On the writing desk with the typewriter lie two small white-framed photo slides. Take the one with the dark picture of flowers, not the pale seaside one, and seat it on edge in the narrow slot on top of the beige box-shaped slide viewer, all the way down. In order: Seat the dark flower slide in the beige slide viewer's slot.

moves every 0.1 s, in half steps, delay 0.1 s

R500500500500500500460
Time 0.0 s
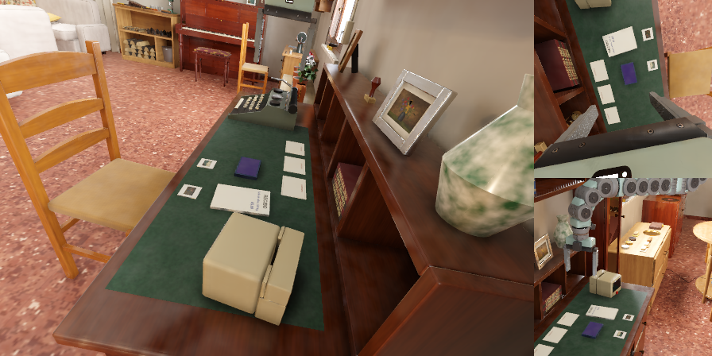C533 R507528430500600500401500510110e472442390

R501504496499498498460e504524491
R494510490500496500460e502558476
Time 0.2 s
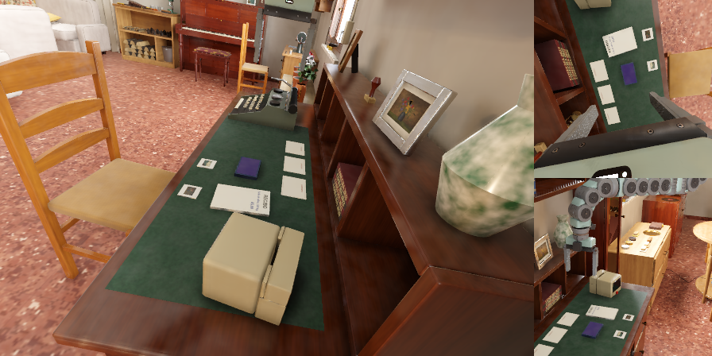C533 R507528430500600500401500510110e472442390

R484516482500496502460e495568470
R480518481e492556473
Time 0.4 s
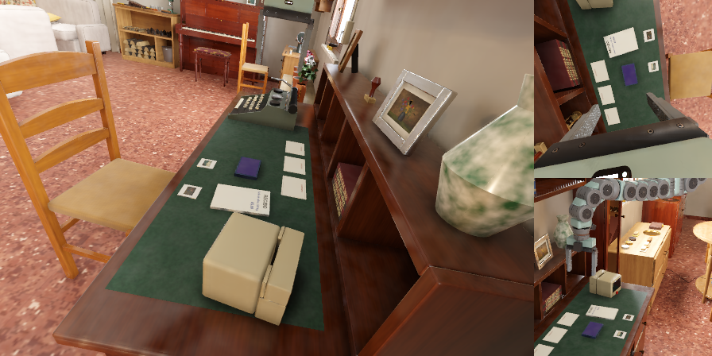C533 R506529429500600500400500508094e472447387

R484518482500496500500e491542477
R482522479500492500500e485540476
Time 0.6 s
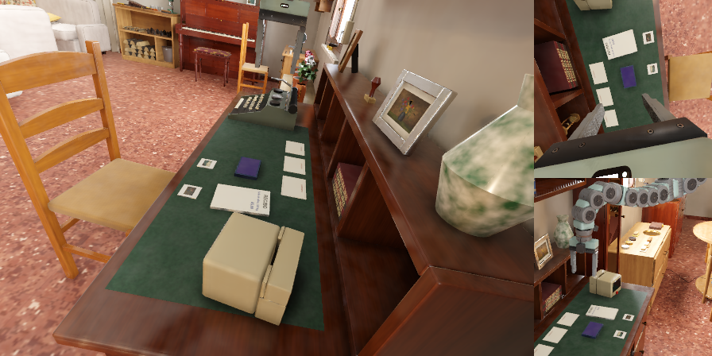C533 R504531427501600500400501507076e471454385

R468538464500480502500e473558465
R457552449500470502500e457568455
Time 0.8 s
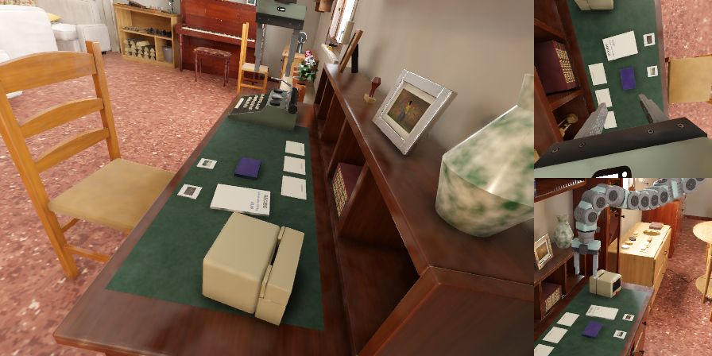C533 R502533424501600500400501503068e469458382

R451556445502466500500e436572456
R449558445500462500500e421568467
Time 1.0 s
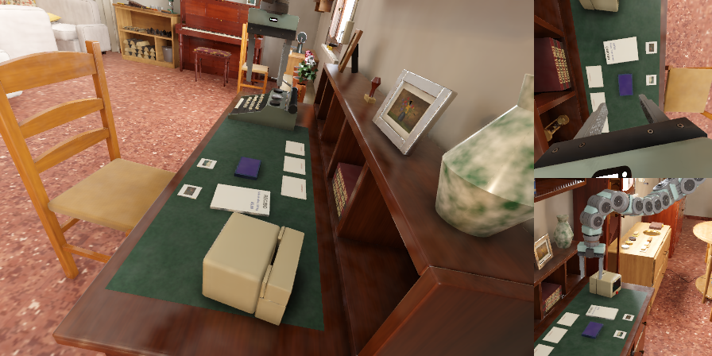C533 R497539419501600500400501491068e465466377

R448560442500460502500e415564476
R448566441500456502500e412560481
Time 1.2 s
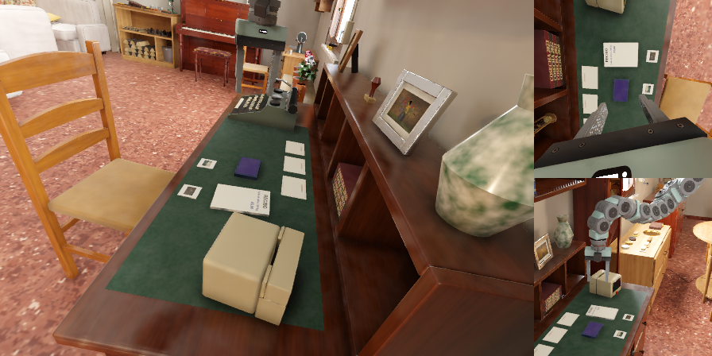C533 R491545413500600501403500477068e456473374

R447576436498452500500
R447580436498448500500
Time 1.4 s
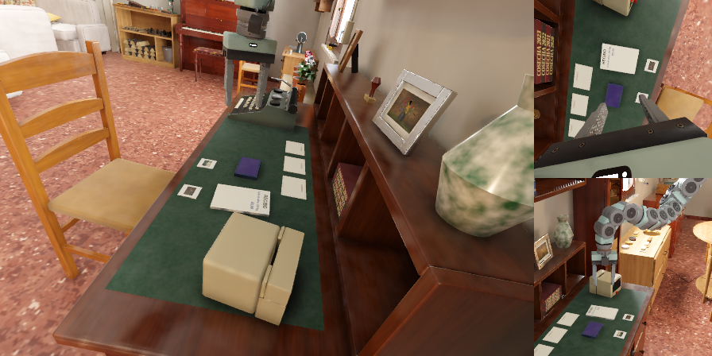C533 R486552407500600501408500461068e447480372

R448582441498446500500
R455580446499444498500
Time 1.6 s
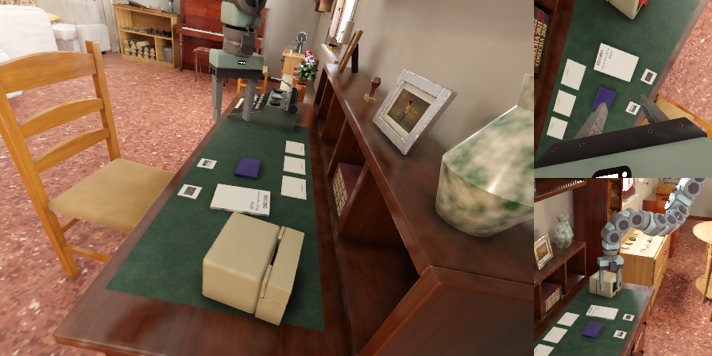C533 R480561400499600501417500444068e437486370

R462578452499444498500
R465578459498444500500
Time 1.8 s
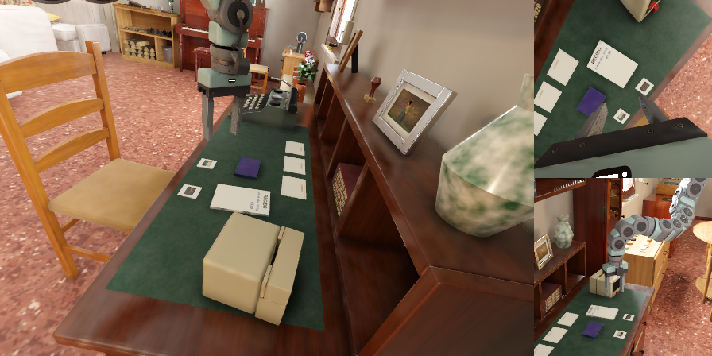C533 R476570394500600501430500429068e430492368

R469578464498444500500
R476576472500444498500e471542477
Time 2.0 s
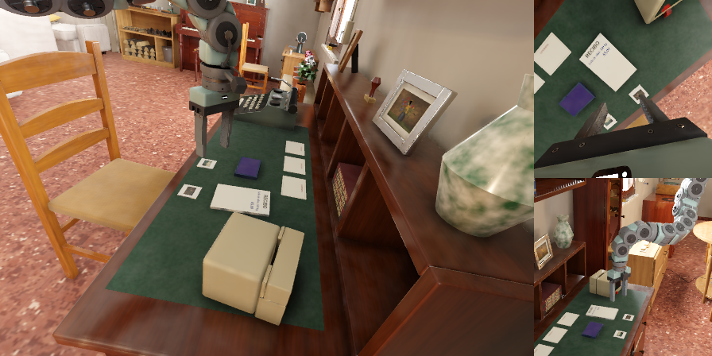C533 R472578390499600500446499416068e425498365

R479574476500446498500
R484568482500452500500
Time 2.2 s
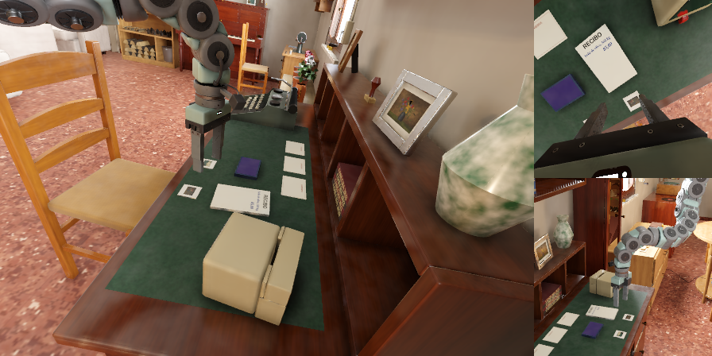C533 R469586387499600500465500406068e422503363

R493560488500460498500
R496552493502472499500
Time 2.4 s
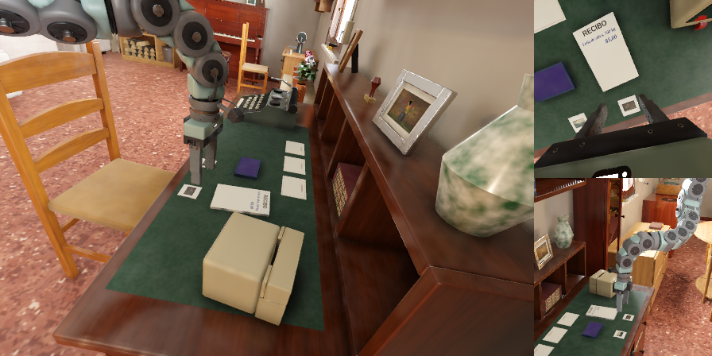C533 R468593385500600499481499402068e421507361

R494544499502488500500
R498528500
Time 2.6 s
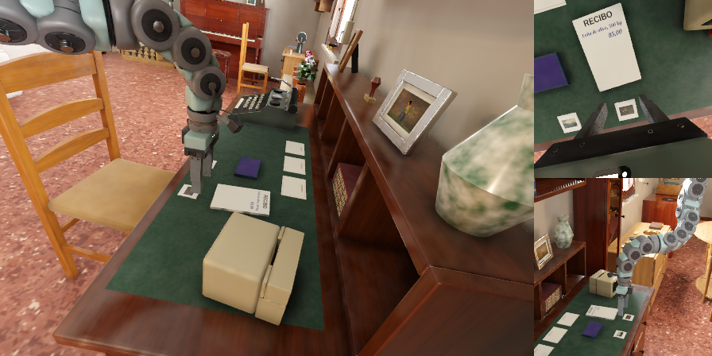C533 R467599385500600500490500401068e421510359

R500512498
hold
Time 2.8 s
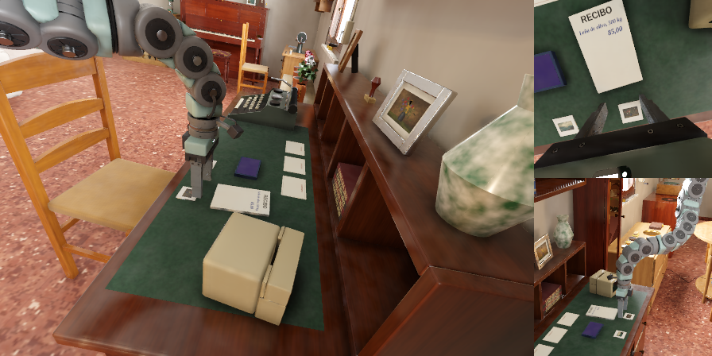C533 R467601385500600500490500401068e422512358

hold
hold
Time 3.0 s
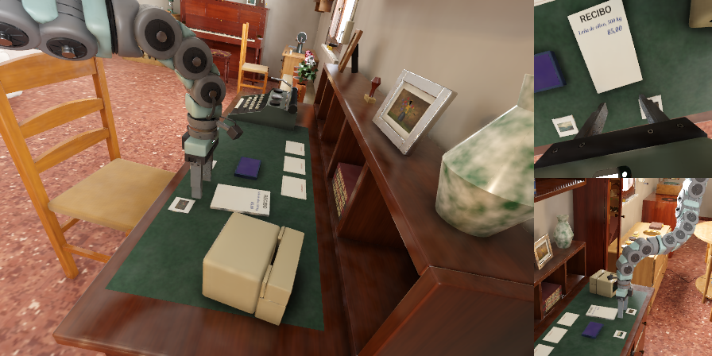C533 R467601384500600500489500401068e422512358

R496500474
R494502447500502500500
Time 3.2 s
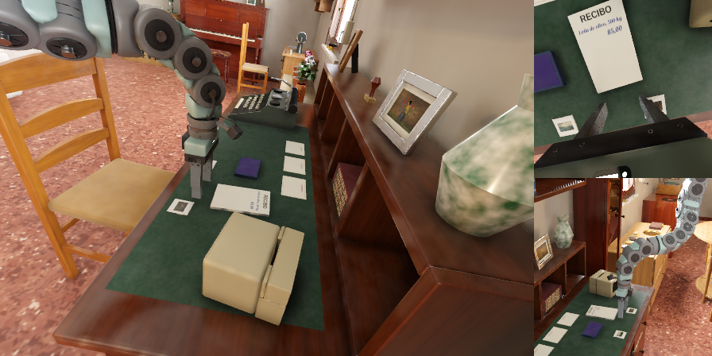C533 R467601384500600500489500401068e422512358

R492510438e472510479
R494516449e479510483
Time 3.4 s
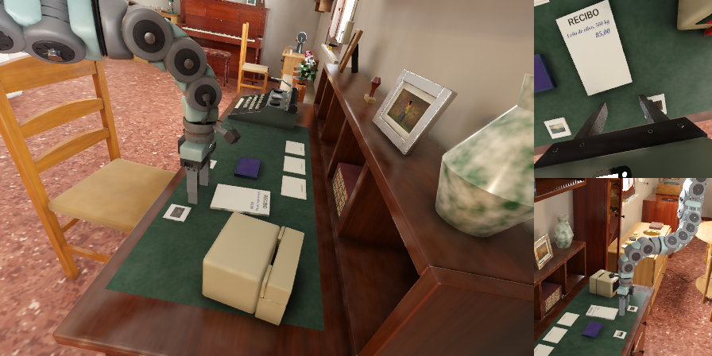C533 R466602377500600500489500401068e419513355

R497518469
R498520481
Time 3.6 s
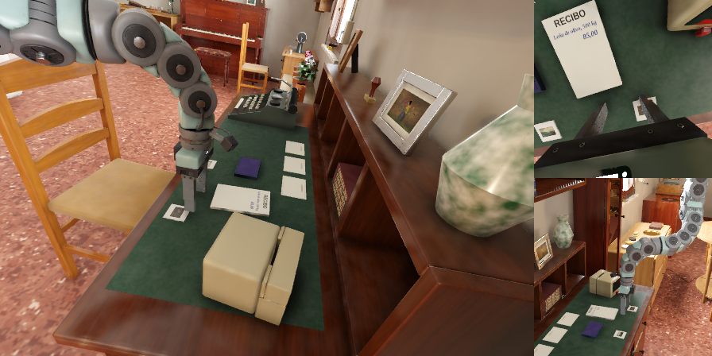C533 R466604373500600501489500401068e417514354

R501512494
R502506499
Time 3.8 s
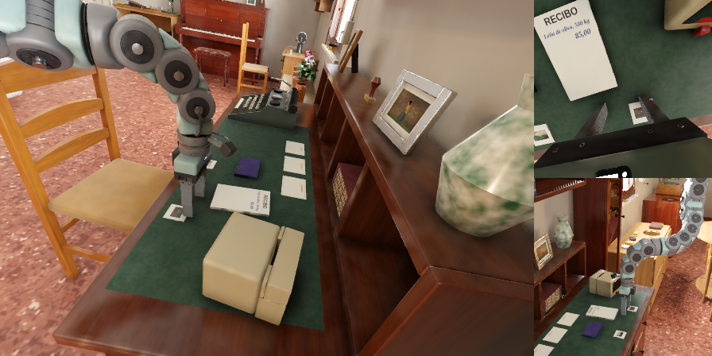C533 R466606372499600500489500401068e417516352

R502506500
R500508500
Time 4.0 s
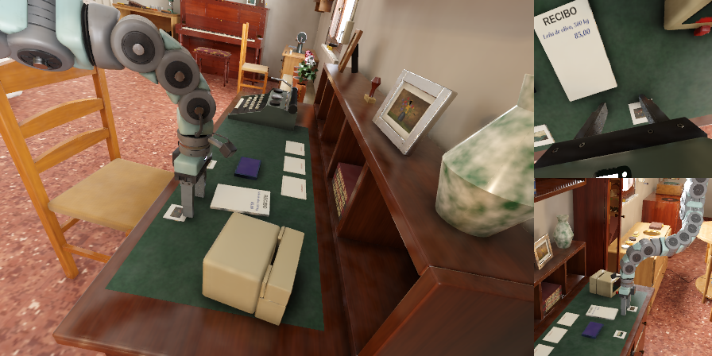C533 R466606371499600500488500401068e417516352

hold
hold
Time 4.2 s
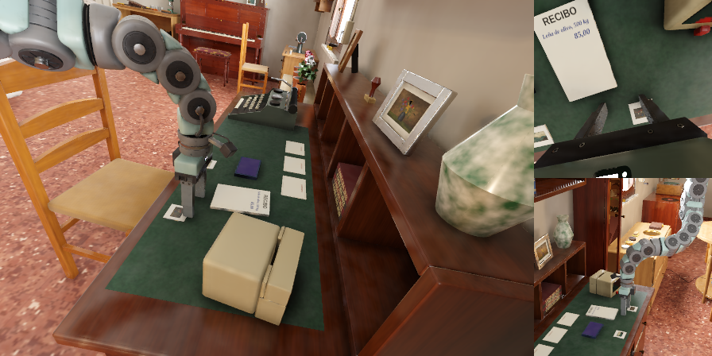C533 R466606371499600499488499401068e417516352

R500502500502500499500
R501498496
R500490484
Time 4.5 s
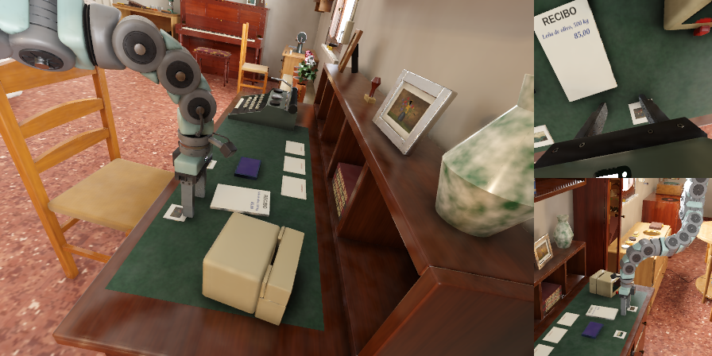C533 R466606371499600499488499401068e417516352

R499486471
R496494466
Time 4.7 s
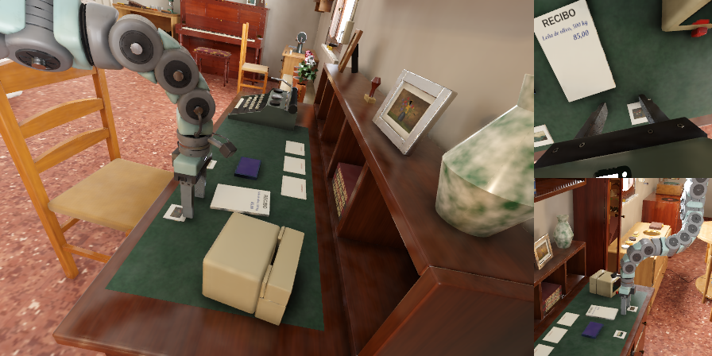C533 R466605370500600500488500401068e416516352

R496504466
R500510475
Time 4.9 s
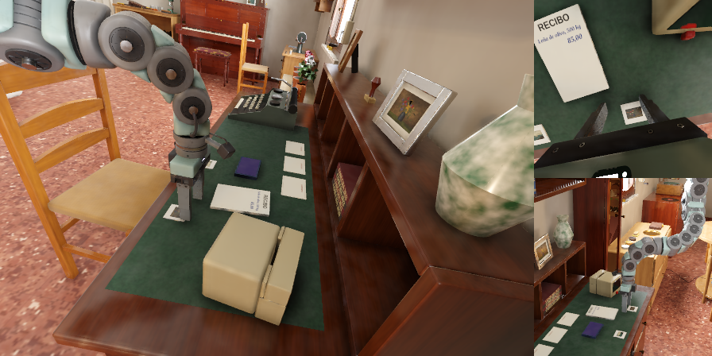C533 R465604366500600500488500401068e414516350

R499512487
R499510496
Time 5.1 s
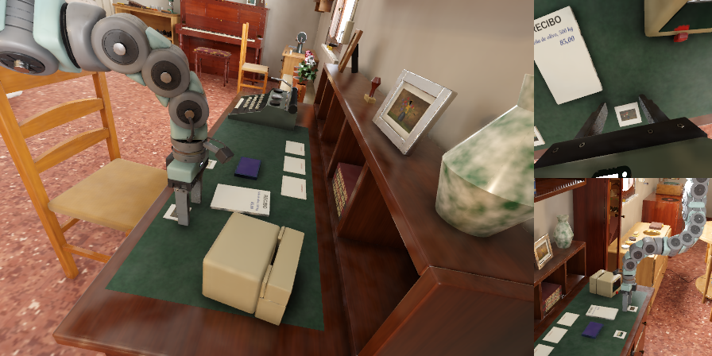C533 R465605363500600500488500401068e414517349

R499506498
R500504500
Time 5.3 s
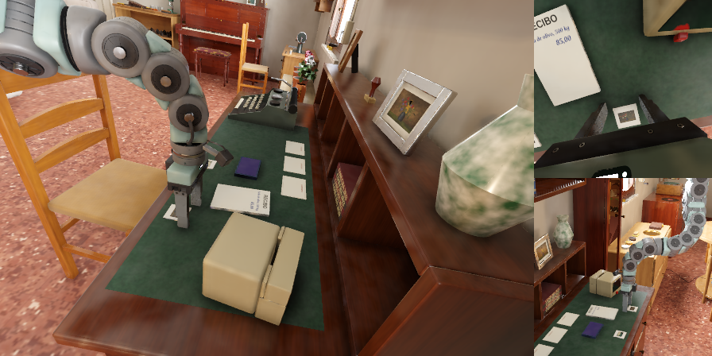C533 R465606363500600500488500401068e414518348

R500504502
hold
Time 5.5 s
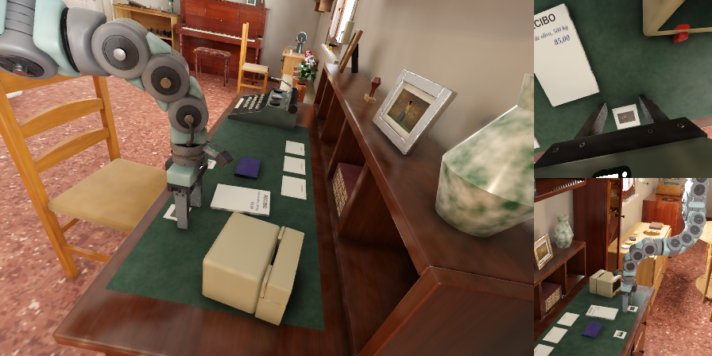C533 R465606363500600500488500401068e414518348

hold
R500504500500498500479
hold
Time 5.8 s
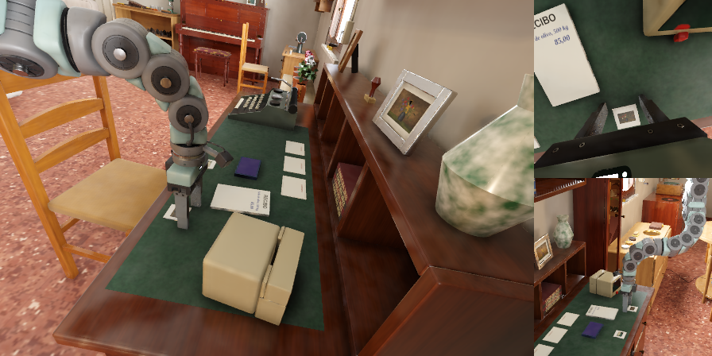C533 R465606363500600500488500401068e414518348

R498504500500500500500
hold
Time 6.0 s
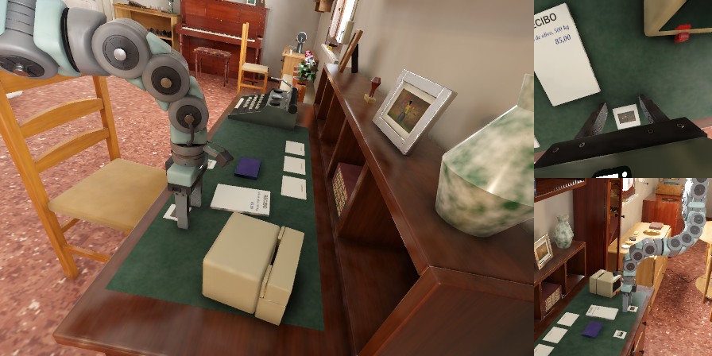C533 R465606363500600500489500401068e414518348

hold
hold
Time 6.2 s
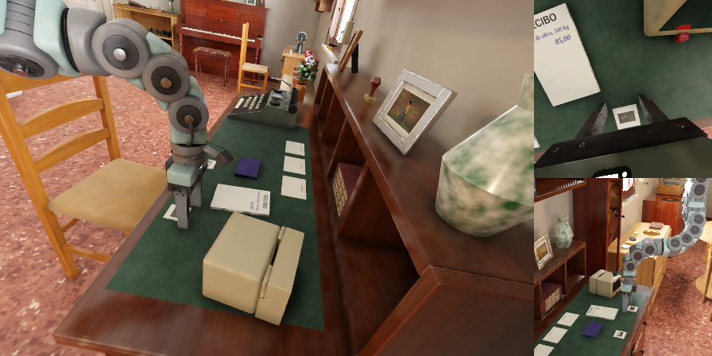C533 R465606363500600500489500401063e414518348

hold
hold
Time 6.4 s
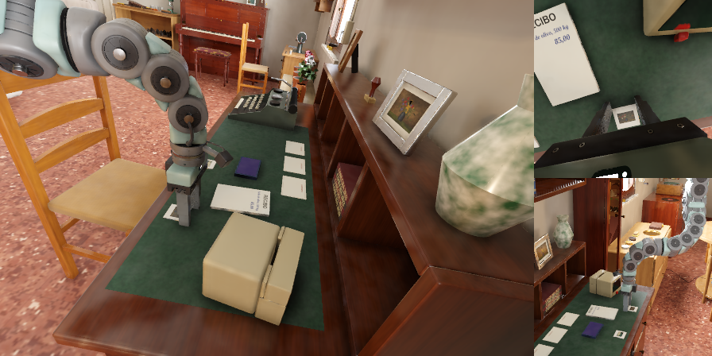C533 R465606363500600500489500401050e414518348

R500500500
R500496500
R502484500499500496500
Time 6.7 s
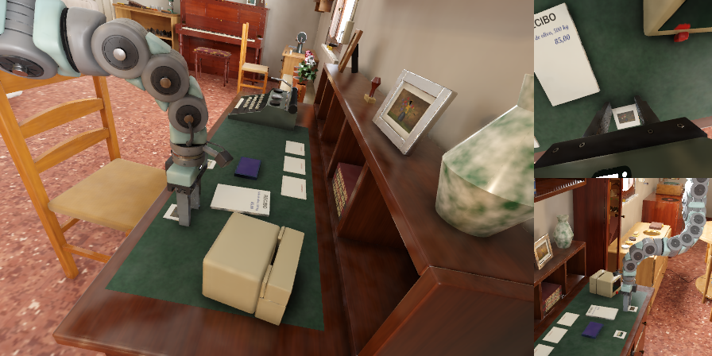C533 R465606363500600500489500401050e414518348

R504468499498502489500e473482510
R508456492498504481500e451478509
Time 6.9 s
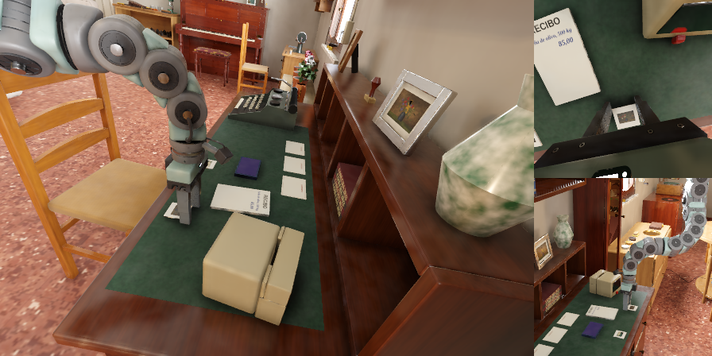C533 R466604363502600500489500401049e413518348

R519444482495506468500
R529438472494508457500
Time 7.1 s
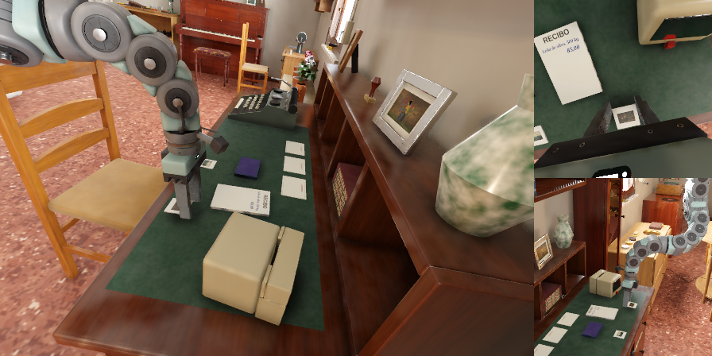C533 R467599361510599499487500401049e408515349

R537434464493510453500
R542436452490510455500e429494479
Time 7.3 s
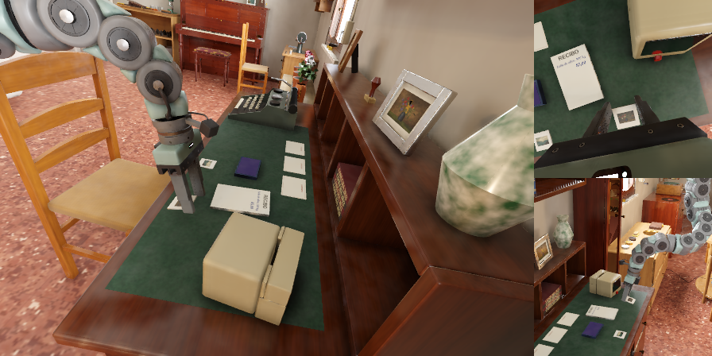C533 R470592358526597496484501401049e400514349

R550434444490508455500e440496476
R556436437490508455500
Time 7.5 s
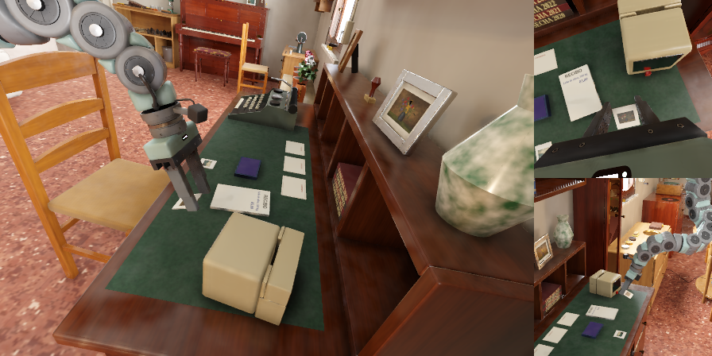C533 R474585353540591492480500402049e392513346

R561436424489510452500
R563440424490508456500
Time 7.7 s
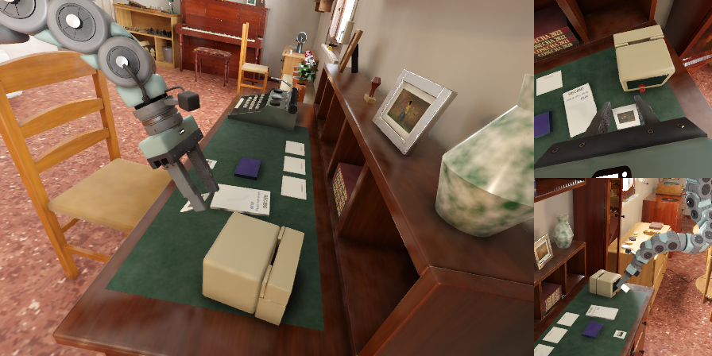C533 R480578346554583487477500403049e387513343

R557448431490506463500e485520466
R548460444493506470500e491516475
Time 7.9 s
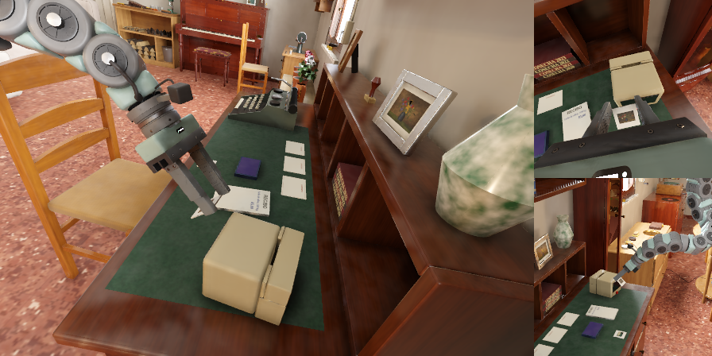C533 R486572338565574483475500403049e384516339

R531474458495504478500e496514481
R519484474496502489500
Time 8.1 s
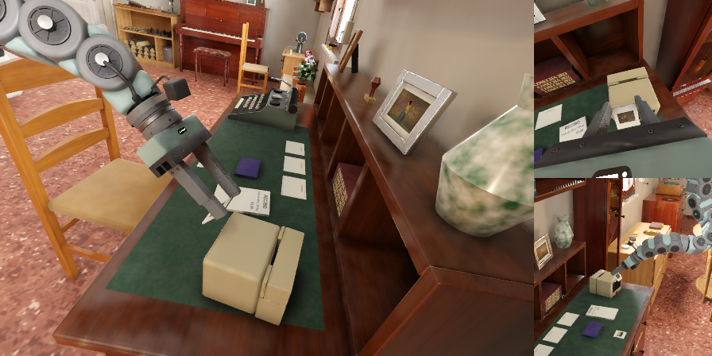C533 R491569332571567480473500404049e384517336

R509492490
R504498499499500498500
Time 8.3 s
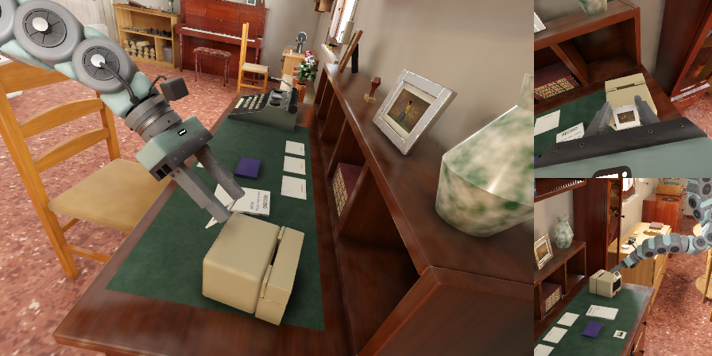C533 R492567330573565479472500404049e384518334

hold
R500500500
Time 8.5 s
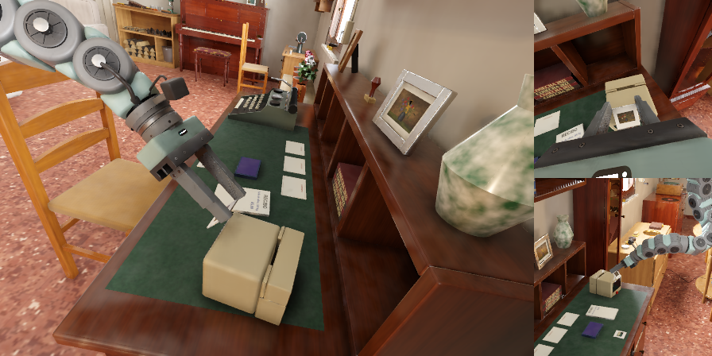C533 R492567330573565479472500404049e384519334

R502498499500500498500
R514496493496500489500
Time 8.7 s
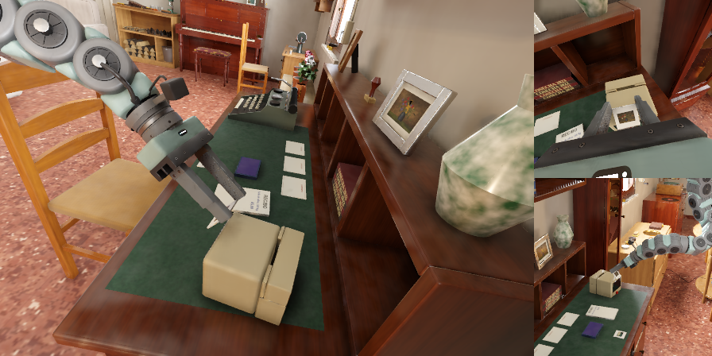C533 R492567330574564479472500404049e384519334

R530494487495502478500
R541492481491500469500
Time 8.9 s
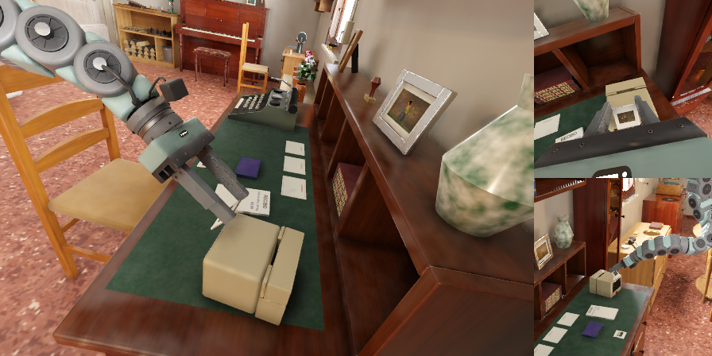C533 R494567329577560477472500404049e384520333

R548492480489498460500
R548492480488498456500
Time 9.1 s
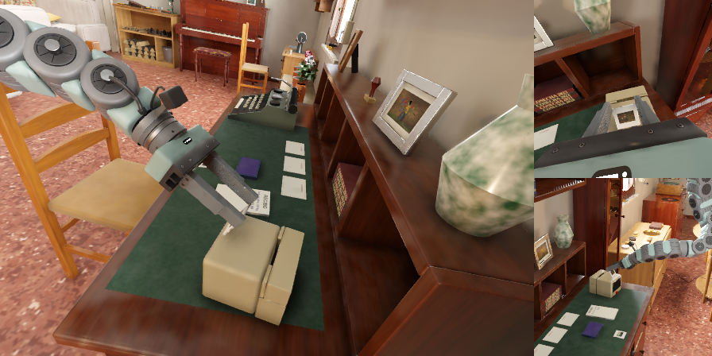C533 R499566327584549475472500404049e384524331

R541496483490500456500
R537498484490500456500
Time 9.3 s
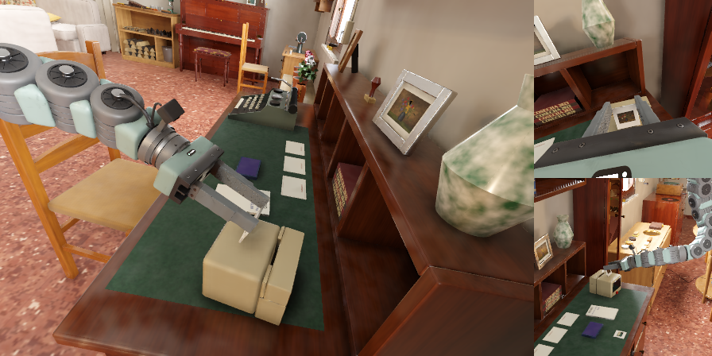C533 R504565325590534474472500404049e386531324

R532498487489500458500
R525496489490500463500
